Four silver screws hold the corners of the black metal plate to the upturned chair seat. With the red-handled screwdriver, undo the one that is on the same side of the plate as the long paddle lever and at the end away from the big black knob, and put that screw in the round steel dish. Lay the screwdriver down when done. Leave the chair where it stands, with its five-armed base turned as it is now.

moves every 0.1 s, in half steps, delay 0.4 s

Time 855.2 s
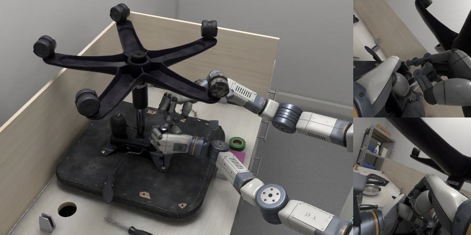C539 R500698482456570443432433470000t521544580i517549625m506544574r490540566l478539560e595702501 L489706494438495579578509562023t515502624i520465573m506462569r490461606l476450607e570704415

Li498496504
Li498495502l502501500
Ri499505501 Li499495501
Ri499505501 Li500496500
Li501498498
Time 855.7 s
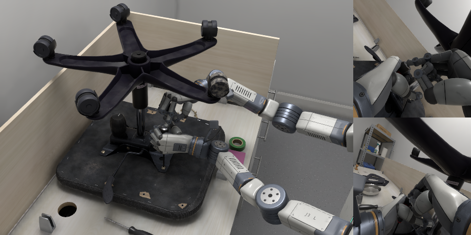C539 R500698482456570443432433470000t521544580i517549625m506544574r490540566l478539560e595702501 L489706494439495579578509561018t515500624i519468575m506464574r490461606l473447607e570704415

L500500502i502501497
L503500505500512500500i502505497l501500499
L511498507500530500500i502505498
L516498504500546500500i502505498
L525496508500562502500i500504499
